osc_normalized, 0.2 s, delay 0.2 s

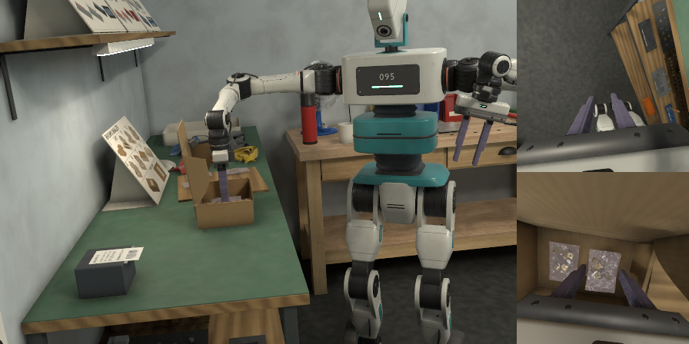R 458 -467 36, 0 0 -100, -87 -48 0, 80. L 397 264 171, 4 -25 -97, 17 -95 26, 40. Base. Camera 1944 399 568, -87 -43 -26, -42 90 -8

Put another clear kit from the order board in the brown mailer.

[-0.053, -0.030, 0.272, 0.000, 0.000, 0.000, -0.25, 0.000, 0.000, 0.000, 0.000, 0.000, 0.000, 0.38, 0.000, 0.000, 0.000]
